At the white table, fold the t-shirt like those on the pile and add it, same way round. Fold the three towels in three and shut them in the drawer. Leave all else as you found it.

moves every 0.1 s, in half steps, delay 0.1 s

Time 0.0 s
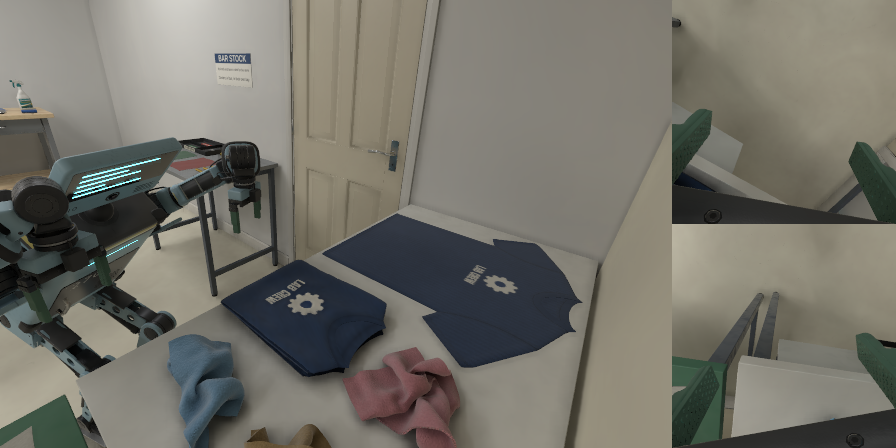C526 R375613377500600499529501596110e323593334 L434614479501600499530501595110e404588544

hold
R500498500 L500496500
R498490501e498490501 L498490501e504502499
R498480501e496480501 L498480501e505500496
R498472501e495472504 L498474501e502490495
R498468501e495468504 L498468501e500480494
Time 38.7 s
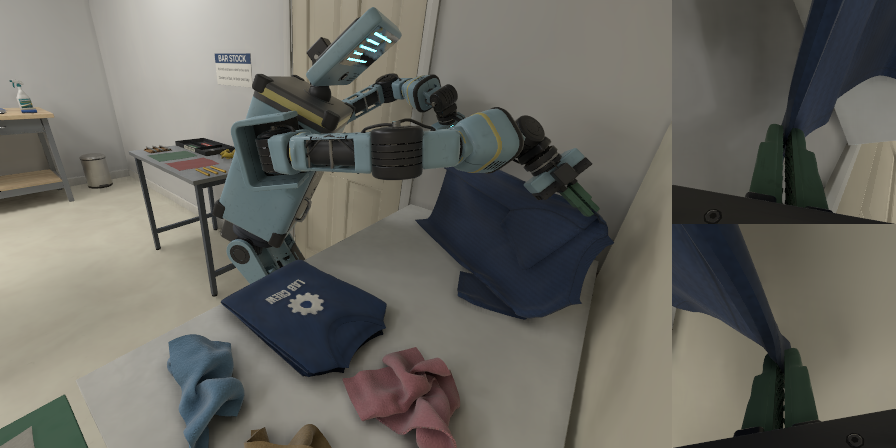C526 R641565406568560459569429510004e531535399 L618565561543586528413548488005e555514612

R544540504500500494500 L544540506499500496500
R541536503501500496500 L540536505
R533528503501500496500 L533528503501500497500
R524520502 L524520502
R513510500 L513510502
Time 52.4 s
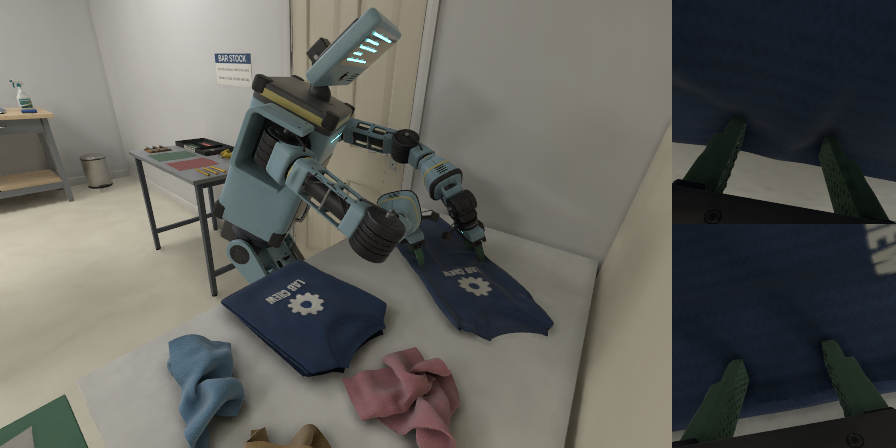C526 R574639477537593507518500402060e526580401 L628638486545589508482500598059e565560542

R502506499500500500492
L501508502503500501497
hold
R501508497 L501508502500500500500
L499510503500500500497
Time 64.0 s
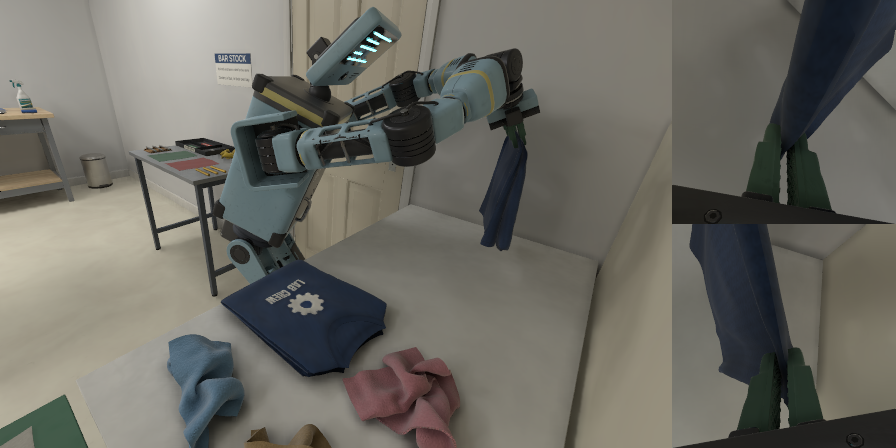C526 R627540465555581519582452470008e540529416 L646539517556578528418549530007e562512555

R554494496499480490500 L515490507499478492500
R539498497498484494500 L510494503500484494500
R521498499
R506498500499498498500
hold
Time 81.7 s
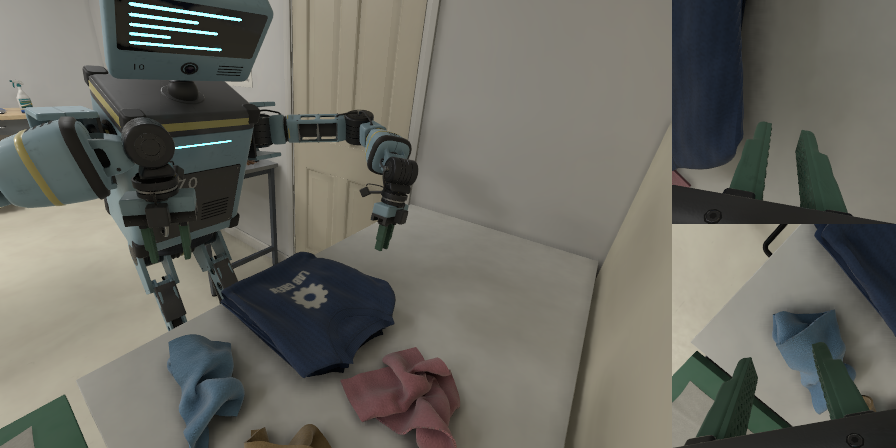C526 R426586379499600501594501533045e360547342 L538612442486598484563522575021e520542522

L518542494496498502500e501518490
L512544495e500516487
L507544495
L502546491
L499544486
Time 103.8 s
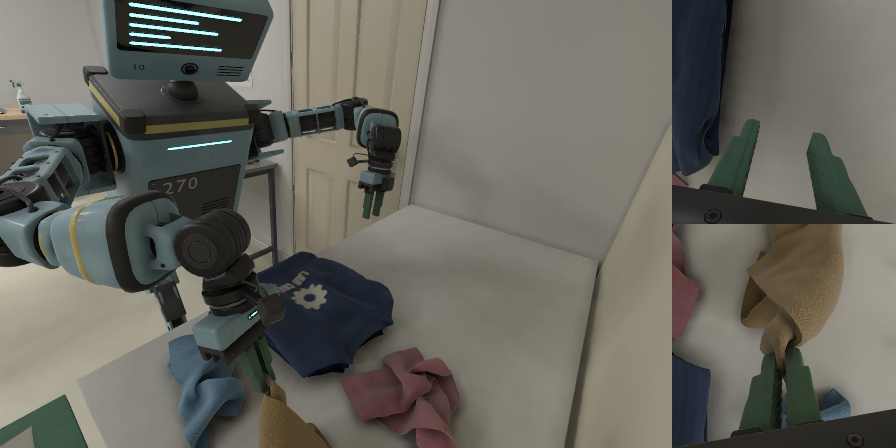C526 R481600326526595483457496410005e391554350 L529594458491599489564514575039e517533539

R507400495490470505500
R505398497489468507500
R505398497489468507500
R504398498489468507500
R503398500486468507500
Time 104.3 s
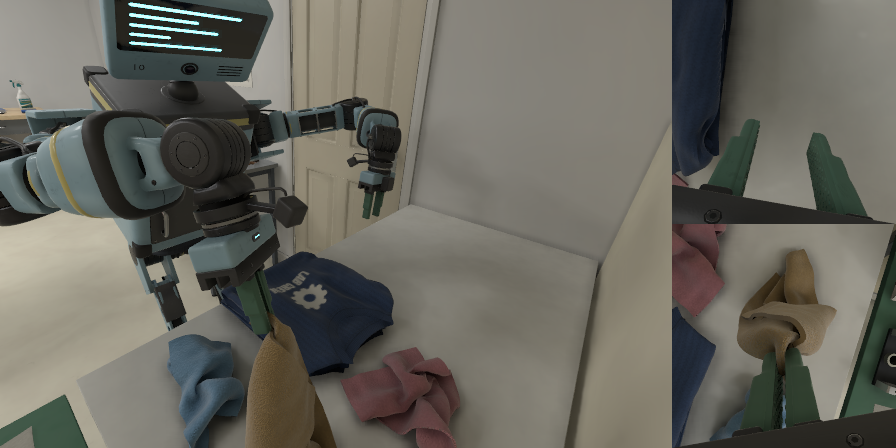C526 R483573325526595482484485402005e396539353 L529594458491599489564514575039e517533539

R500398506488468505500
R498400511488470505500
R497402521488470505500
R498402530488470505500
R496406539485470505500
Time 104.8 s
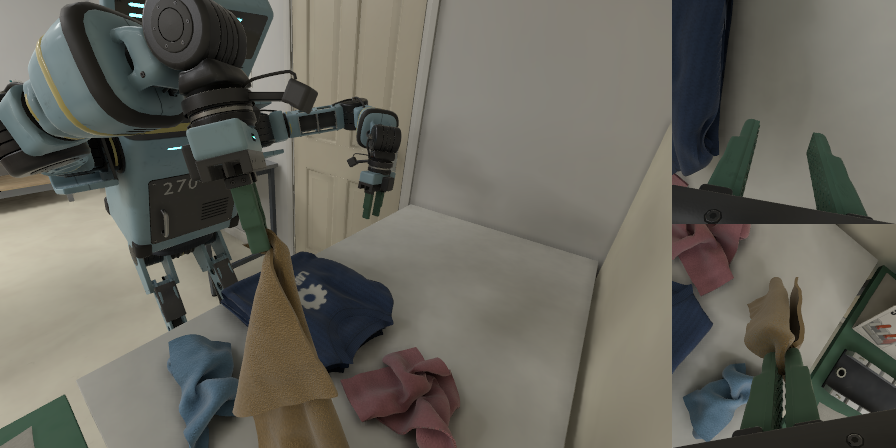C526 R483545327527594479514474404005e400524359 L529594458491599489564514575039e517533539

R495410546485470505500
R494416556486470504500
R495424564488468505500
R493442576486468507500
R494456587488470505500
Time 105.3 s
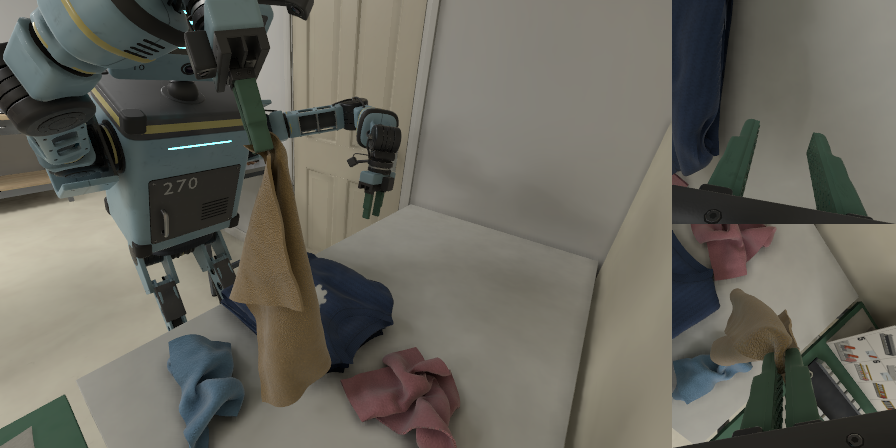C526 R482522341529592474541464416005e401511366 L529594458491599489564514575039e517533539

R496468594490472505500
R496474597492476503500e490468515
R496480600492480503500e490468518
R494484600495482503500e499472520
R496490597496484505500e498472524
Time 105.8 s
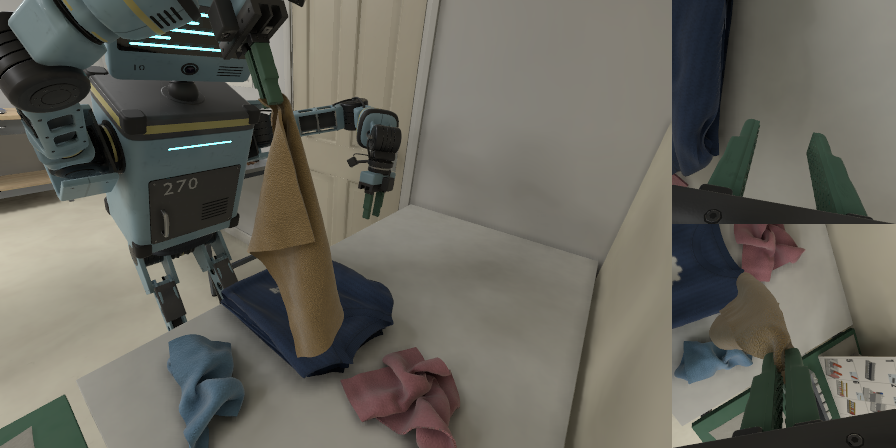C526 R480513366532591472561458433005e398504370 L529594458491599489564514575039e517533539

R497494587496488502500e500472524
R497496571497490500500
R497498553499492502500
R498498527
hold
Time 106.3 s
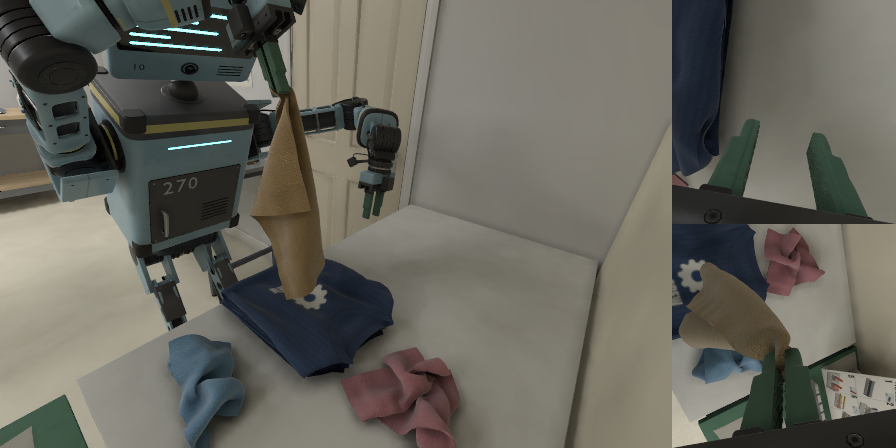C526 R479511387533590473569457441005e399498375 L529594458491599489564514575039e517533539

hold
R500500500
hold
hold
hold
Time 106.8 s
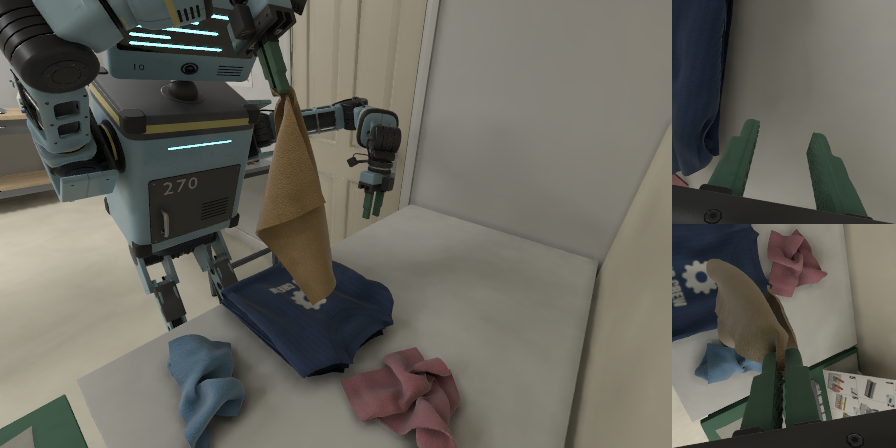C526 R479511388533590473569457441005e399498375 L529594458491599489564514575039e517533539

hold
hold
hold
hold
hold
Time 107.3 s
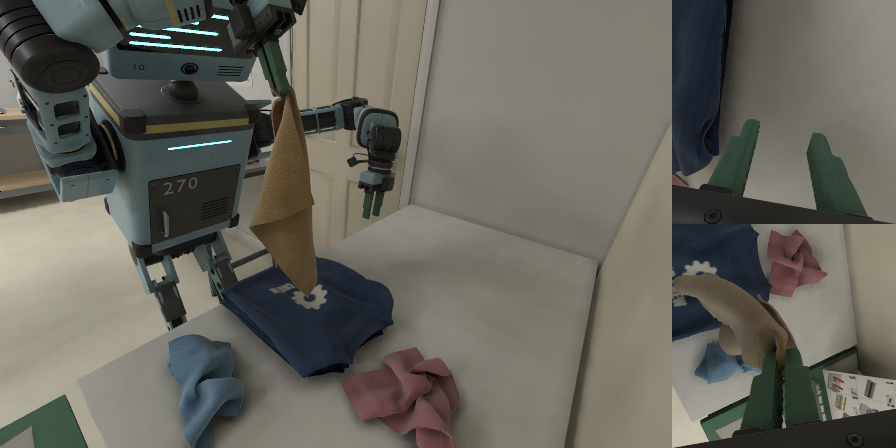C526 R479511388533590473569457441005e399498375 L529594458491599489564514575039e517533539

hold
hold
hold
hold
hold
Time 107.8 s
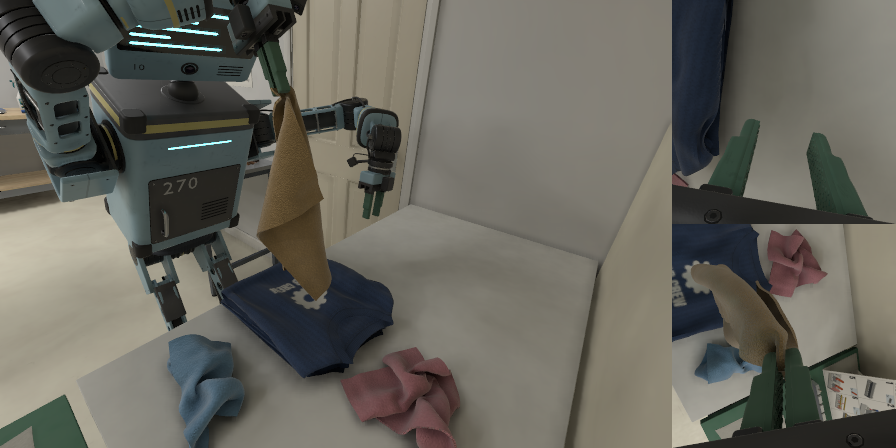C526 R479511388533590473569457441005e399498375 L529594458491599489564514575039e517533539

hold
hold
hold
hold
hold
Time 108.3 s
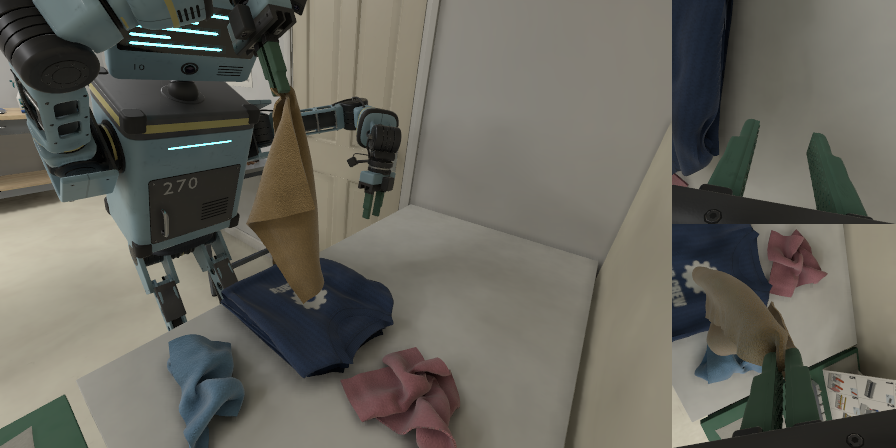C526 R479511388533590473569457441005e399498375 L529594458491599489564514575039e517533539

hold
hold
hold
hold
hold
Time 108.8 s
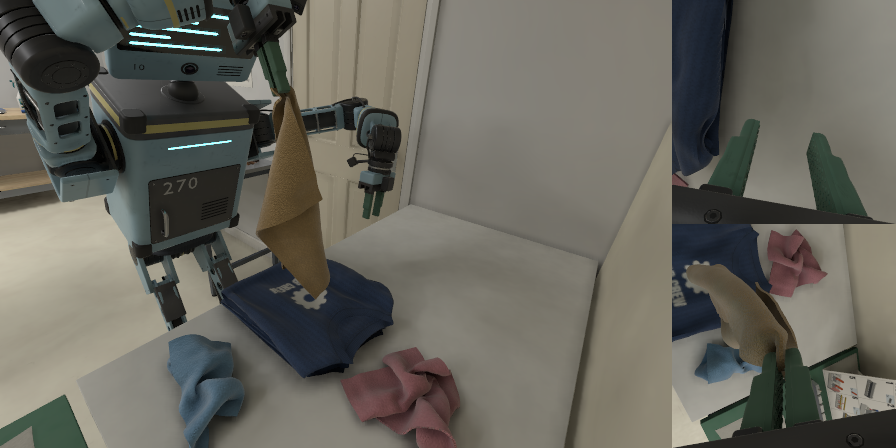C526 R479511388533590473569457441005e399498375 L529594458491599489564514575039e517533539

hold
hold
hold
hold
hold
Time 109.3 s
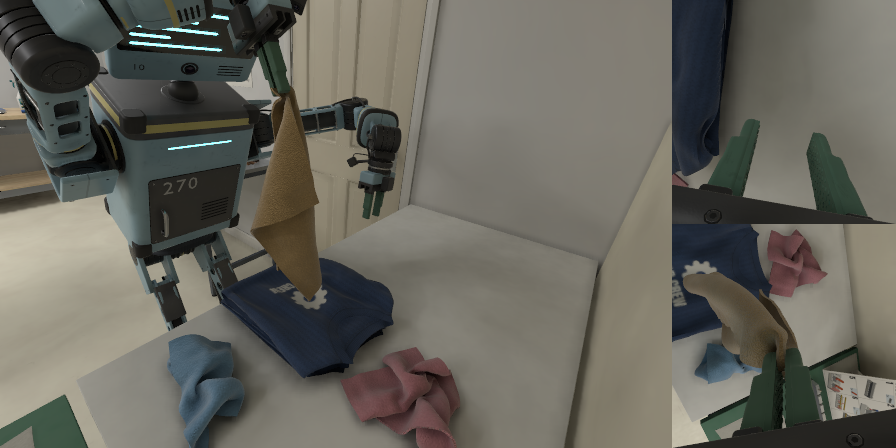C526 R479511388533590473569457441005e399498375 L529594458491599489564514575039e517533539

hold
hold
hold
hold
hold
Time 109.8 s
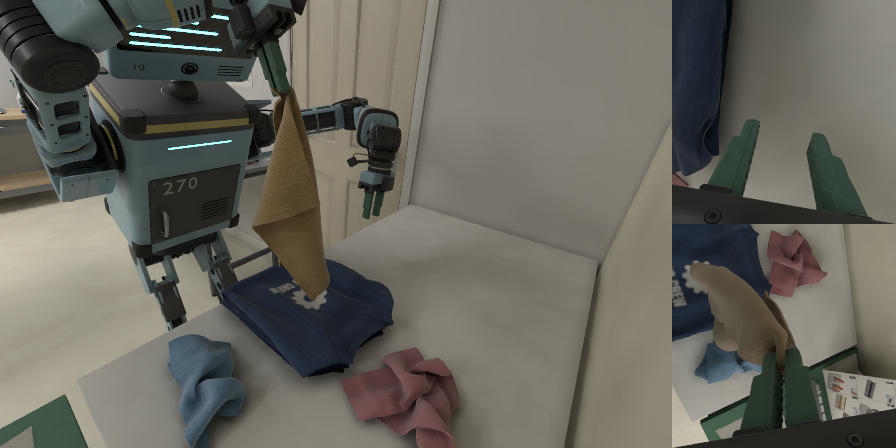C526 R479511388533590473569457441005e399498375 L529594458491599489564514575039e517533539

hold
hold
hold
hold
hold
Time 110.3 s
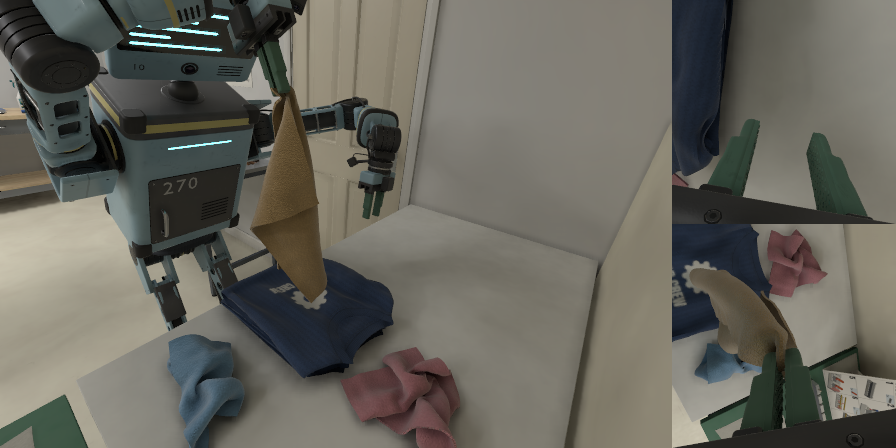C526 R479511388533590473569457441005e399498375 L529594458491599489564514575039e517533539

hold
hold
hold
hold
hold
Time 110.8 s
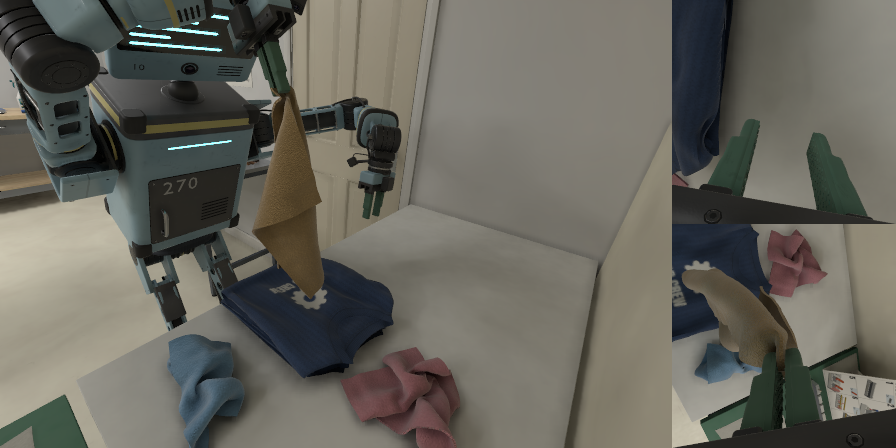C526 R479511388533590473569457441005e399498375 L529594458491599489564514575039e517533539

hold
hold
hold
hold
hold
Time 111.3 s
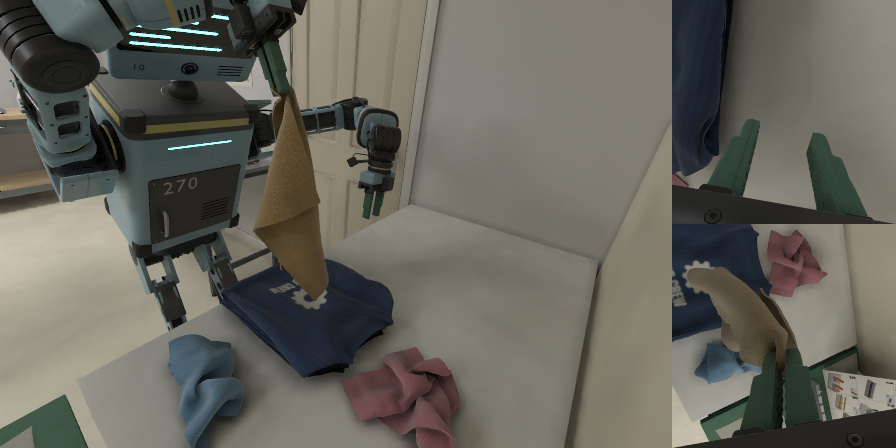C526 R479511388533590473569457441005e399498375 L529594458491599489564514575039e517533539

hold
hold
hold
hold
hold
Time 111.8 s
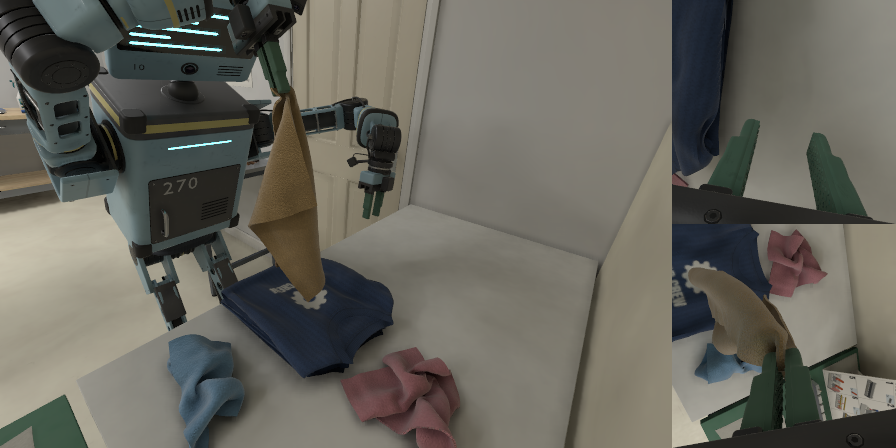C526 R479511388533590473569457441005e399498375 L529594458491599489564514575039e517533539

hold
hold
hold
hold
hold
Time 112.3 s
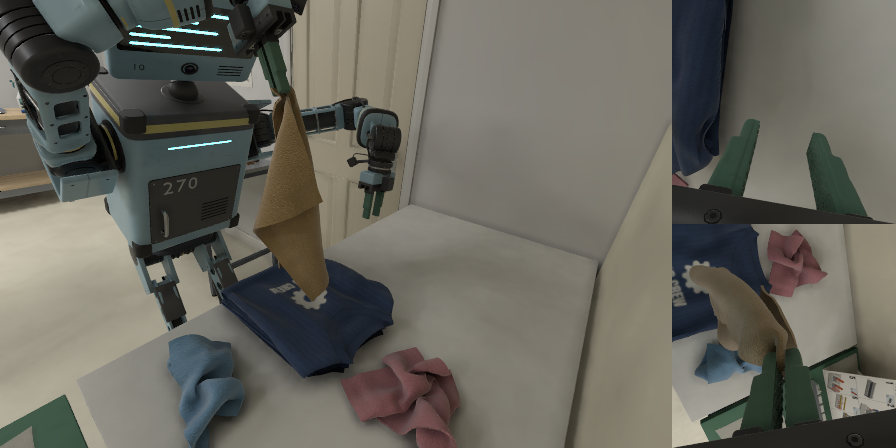C526 R479511388533590473569457441005e399498375 L529594458491599489564514575039e517533539

hold
hold
hold
hold
hold
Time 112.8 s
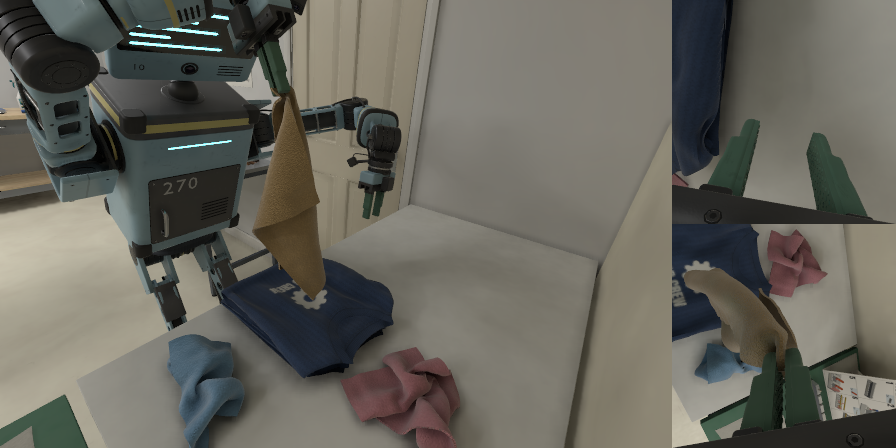C526 R479511388533590473569457441005e399498375 L529594458491599489564514575039e517533539

hold
hold
hold
hold
hold
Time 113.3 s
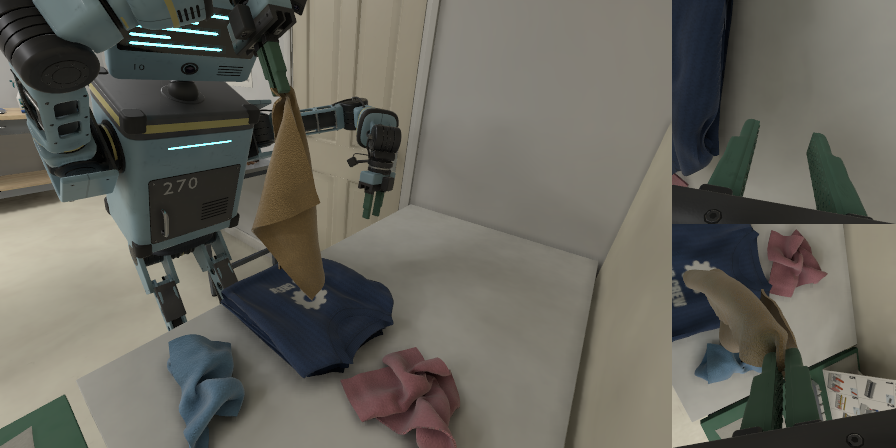C526 R479511388533590473569457441005e399498375 L529594458491599489564514575039e517533539

hold
hold
hold
hold
hold
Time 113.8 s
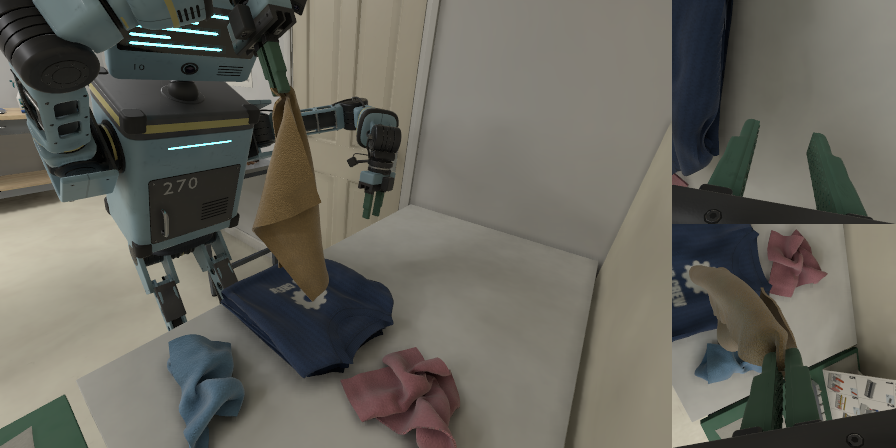C526 R479511388533590473569457441005e399498375 L529594458491599489564514575039e517533539

hold
hold
hold
hold
hold
